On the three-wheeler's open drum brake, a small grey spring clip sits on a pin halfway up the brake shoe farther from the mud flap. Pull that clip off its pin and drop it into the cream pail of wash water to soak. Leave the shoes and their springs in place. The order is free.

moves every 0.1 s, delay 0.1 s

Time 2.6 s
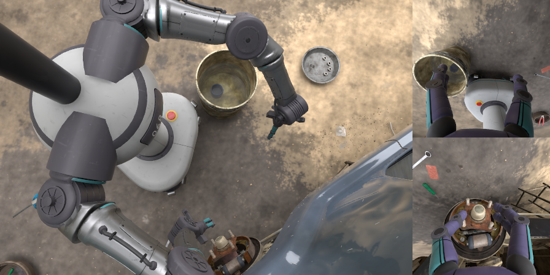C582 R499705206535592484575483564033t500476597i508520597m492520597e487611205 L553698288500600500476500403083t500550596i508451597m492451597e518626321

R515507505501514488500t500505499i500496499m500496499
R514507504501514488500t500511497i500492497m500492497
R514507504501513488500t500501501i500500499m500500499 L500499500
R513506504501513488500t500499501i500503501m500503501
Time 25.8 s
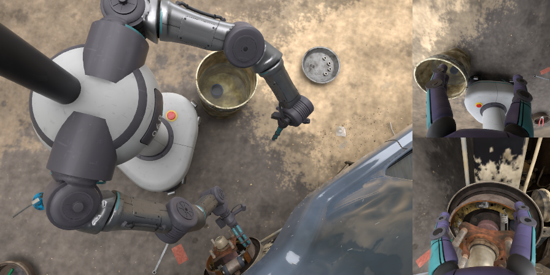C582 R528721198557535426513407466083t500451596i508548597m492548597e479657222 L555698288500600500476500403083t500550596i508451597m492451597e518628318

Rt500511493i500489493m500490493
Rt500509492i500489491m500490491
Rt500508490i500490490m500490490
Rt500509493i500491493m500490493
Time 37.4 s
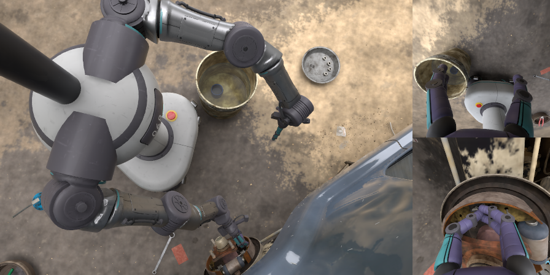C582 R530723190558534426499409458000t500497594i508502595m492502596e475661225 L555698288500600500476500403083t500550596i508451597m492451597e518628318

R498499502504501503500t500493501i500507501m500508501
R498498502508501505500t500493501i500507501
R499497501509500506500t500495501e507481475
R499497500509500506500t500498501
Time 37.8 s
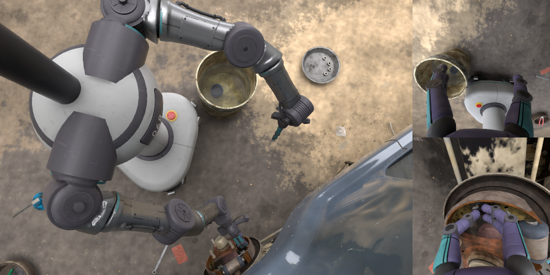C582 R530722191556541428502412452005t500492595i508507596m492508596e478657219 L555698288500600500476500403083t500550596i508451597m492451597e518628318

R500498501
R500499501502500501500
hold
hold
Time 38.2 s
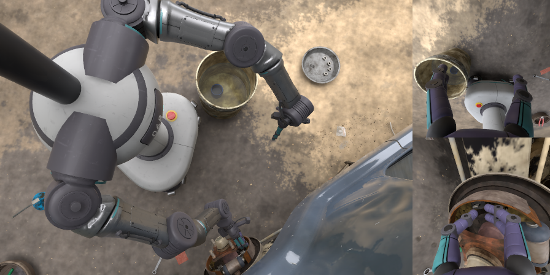C582 R530722191554550432507417445009t500489596i508510597m492510597e479652214 L555698288500600500476500403083t500550596i508451597m492451597e518628318

Rt500502500i500499500m500499500
Rt500503499i500498500m500498500
Rt500513494i500490496m500490496
Rt500502500i500498500m500498500
Rt500506497i500495498m500495498
Rt500512493i500490495m500490495
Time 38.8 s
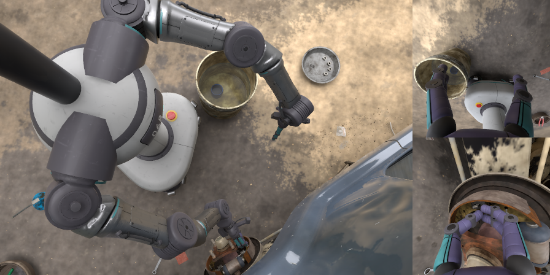C582 R530722191554550432507417445000t500497594i508505595m492505595e479652214 L555698288500600500476500403083t500550596i508451597m492451597e518628318

Rt500496502i500502501m500502501
hold
hold
Rm500502501
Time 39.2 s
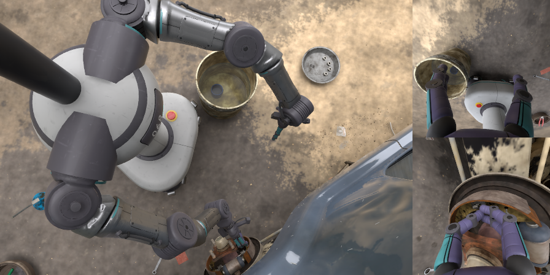C582 R530722191554550432507417445000t500498594i508504595m492504595e479652214 L555698288500600500476500403083t500550596i508451597m492451597e518628318

hold
hold
R500499498
R501500497
R502500497
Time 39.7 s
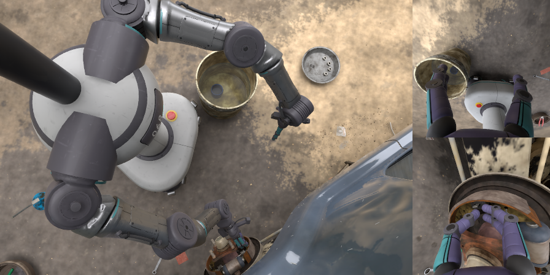C582 R530721191554550432507417445003t500492596i508507596m492506596e479652214 L555698288500600500476500403083t500550596i508451597m492451597e518628318

hold
R501500499
R501500498
hold
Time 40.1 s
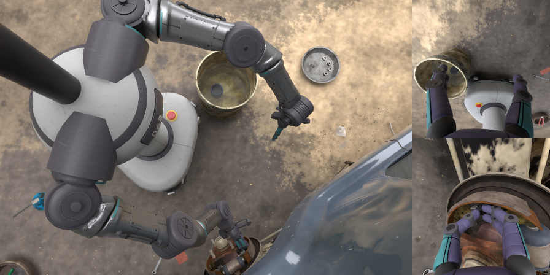C582 R530722190554550432507417445003t500492596i508507596m492506596e479653214 L555698288500600500476500403083t500550596i508451597m492451597e518628318

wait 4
R500500500m500501501
hold
R500501500
Rm500501500
R500501500
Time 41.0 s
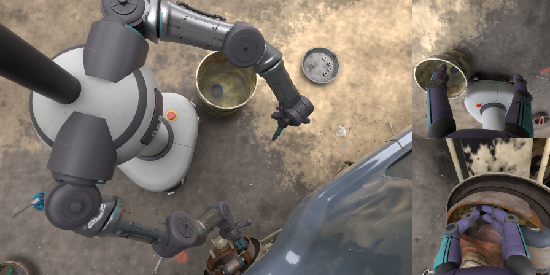C582 R530722189554550432507417445003t500493596i508507596m492507597e479653214 L555698288500600500476500403083t500550596i508451597m492451597e518628318

Rm500500499
hold
Ri500499501
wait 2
R500501499499500499500i500498500
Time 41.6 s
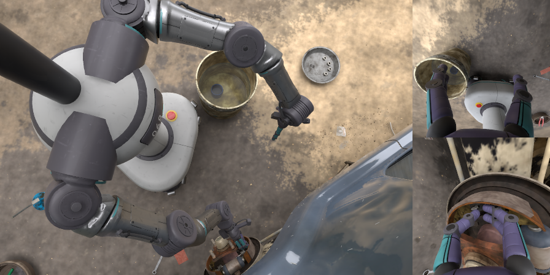C582 R530722190554550432507417445003t500492596i508508597m492507596e479653215 L555698288500600500476500403083t500550596i508451597m492451597e518628318

R500501499498500498500
R500501500498500498500
R500501499498500499500
R500501499497500499500
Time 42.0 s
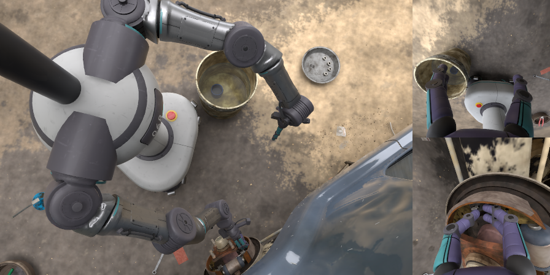C582 R530722190555546430505415447003t500492596i508508597m492507596e478655216 L555698288500600500476500403083t500550596i508451597m492451597e518628318

R500500499497500498500
R500500500498500498500i500497500
hold
R500500500499500499500
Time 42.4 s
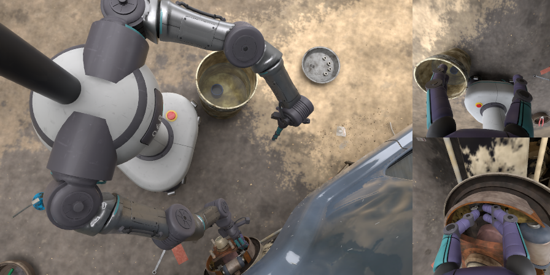C582 R530722190556543429503413450003t500492596i508507597m492507596e478656218 L555698288500600500476500403083t500550596i508451597m492451597e518628318

Rt500501500
Ri500498499
hold
R500500499
hold
Ri500497498
hold
R500500500499500499500
R500500500498501499500i500496498
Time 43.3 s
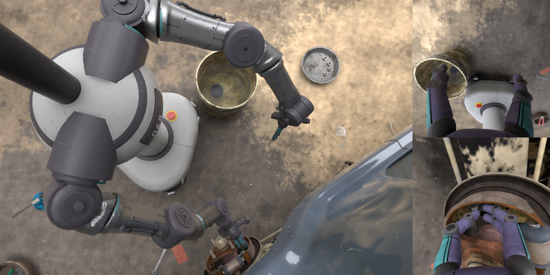C582 R530722190556542429502413451003t500493596i508508597m492507596e477657218 L555698288500600500476500403083t500550596i508451597m492451597e518628318

R500500500498501499500
R500500500498500499500
R500500500498500499500
R500500500499500499500
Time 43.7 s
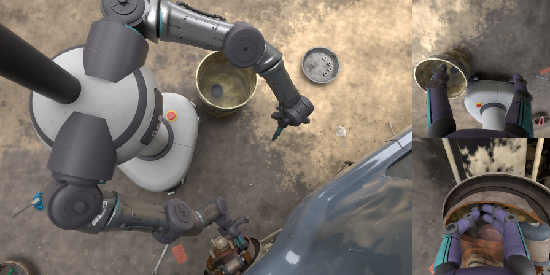C582 R530722190556539427501411454003t500493596i508507597m492507596e477658221 L555698288500600500476500403083t500550596i508451597m492451597e518628318

Ri500495498
Rt500500499
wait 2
Ri500495499
Rt500503499i500496499m500498500
R500500500499500499500t500506498i500495498m500496498
Rm500496498
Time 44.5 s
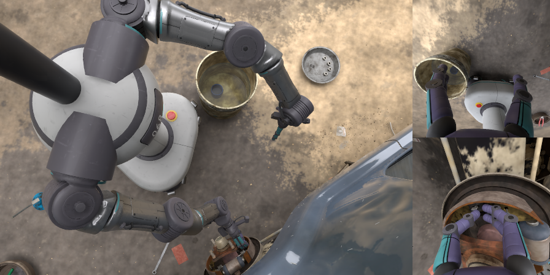C582 R530722190557537427500411454002t500493595i508507597m492507596e477659221 L555698288500600500476500403083t500550596i508451597m492451597e518628318

R500501500498500499500t500498502i500499500m500501501
R499501500498500498500t500496502
Rt500494503i500499500
R500500500499500500500t500494502
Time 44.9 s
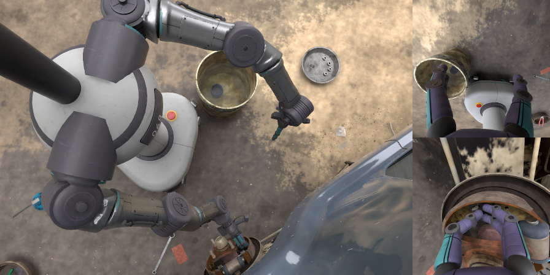C582 R530723190558534426498410457000t500496595i508507597m492505596e475661224 L555698288500600500476500403083t500550596i508451597m492451597e518628318

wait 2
Rt500501500i500498499
Rt500501500
hold
R500499499501500500500t500501500i500497499
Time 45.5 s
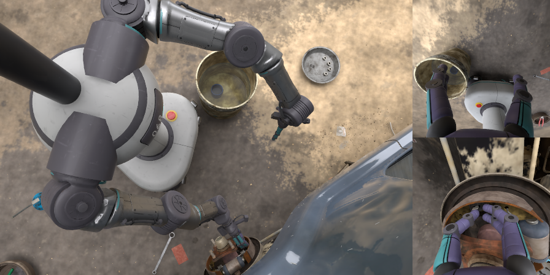C582 R530723190558534426498409458004t500492596i508508597m492506597e475662225 L555698288500600500476500403083t500550596i508451597m492451597e518628318

R501499499502500501500
hold
Rt500501499
hold
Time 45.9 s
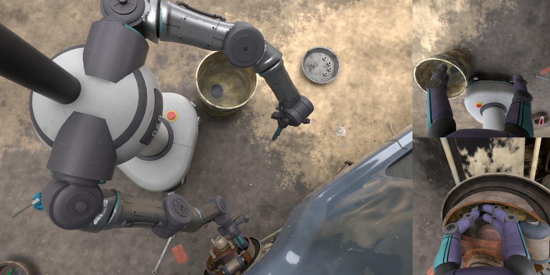C582 R530723190557535426499410456004t500492597i508508597m492506597e476661223 L555698288500600500476500403083t500550596i508451597m492451597e518628318

Ri500499500m500496500
Rt500504499i500497499m500497499
Rt500508497i500494498m500495498
hold
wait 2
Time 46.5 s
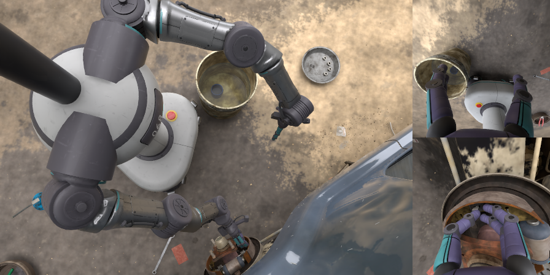C582 R530723190557536426499410456000t500494596i508508597m492502595e476661223 L555698288500600500476500403083t500550596i508451597m492451597e518628318

Rm500499499
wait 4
R500498498
hold
R500498498
